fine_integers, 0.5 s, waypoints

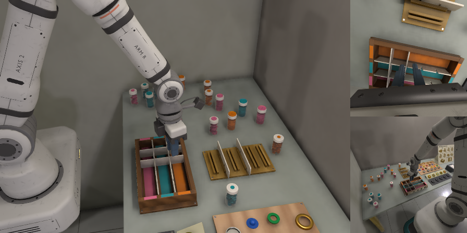R 454 28 68, 0 0 -100, 22 -98 0, 18. Base. Camera 347 -622 704, 14 78 -61, 97 -22 -5
45442,2818,6772,-31227,-3402,-58,1820,0,0,0

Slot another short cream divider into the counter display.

52383,1392,6693,-28923,-12272,-82,1820,-6,0,0
